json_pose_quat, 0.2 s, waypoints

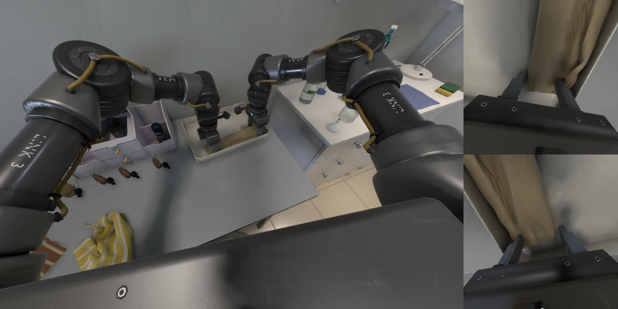R 608 -216 18, 0 0 -100, 97 24 0, 71. L 550 -6 19, 0 1 -100, -97 -23 0, 61. Base. Head -11 55. Camera 120 -14 563, 56 -11 -82, -19 -98 0
{"right": {"position": [0.608, -0.216, 0.018], "rotation": [0.002, 0.618, 0.786, -0.002], "gripper": 0.071}, "left": {"position": [0.550, -0.006, 0.019], "rotation": [0.001, -0.785, 0.620, 0.003], "gripper": 0.061}, "base": [0.000, 0.000, 0.000], "head": [-0.189, 0.967]}

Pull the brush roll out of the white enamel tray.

{"left": {"position": [0.550, -0.006, 0.017], "rotation": [0.002, -0.785, 0.620, 0.003]}, "base": [0.000, 0.000, 0.001]}
